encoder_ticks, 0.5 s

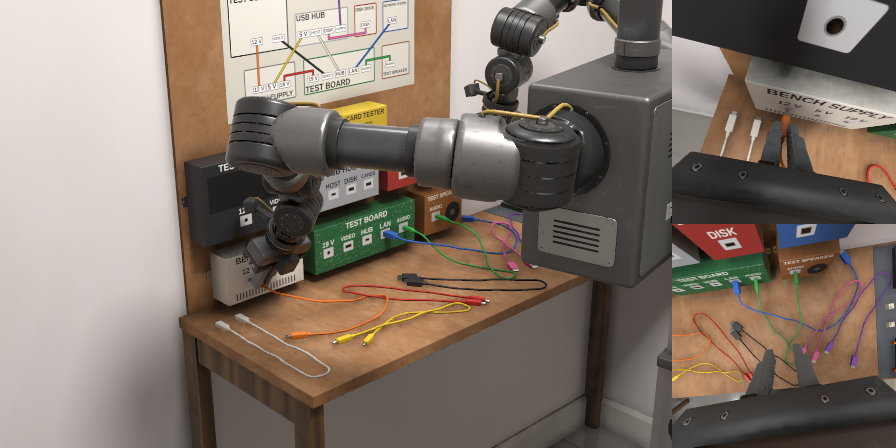R joints 124 36 -119 136 -68 -2 11, 446 -252 215, 26 -3 -97, -9 -100 0, 26. L joints 95 26 -122 95 -40 -28 -37, 660 180 71, 57 -10 -81, -18 -98 0, 10. Torso joints 728. Base. Camera -486 1358 780, 59 -73 -35, -78 -63 -2
3456,2455,694,3600,1270,2030,2177,26,3132,2339,655,3130,1598,1734,1632,10,728,0,0,2048

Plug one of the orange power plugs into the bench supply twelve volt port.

3454,2455,693,3594,1271,2030,2171,26,3126,2325,659,3085,1606,1760,1613,6,728,0,0,2048
